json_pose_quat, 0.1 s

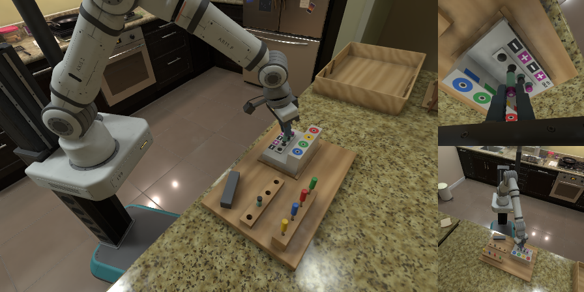R 677 184 132, 25 17 -95, -56 83 0, 12. Camera 665 -398 601, -25 68 -69, 96 29 -7
{"arm": {"position": [0.677, 0.184, 0.132], "rotation": [0.147, -0.288, 0.945, 0.047], "gripper": 0.012}}

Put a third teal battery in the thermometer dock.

{"arm": {"position": [0.677, 0.188, 0.127], "rotation": [0.151, -0.288, 0.944, 0.048], "gripper": 0.000}}
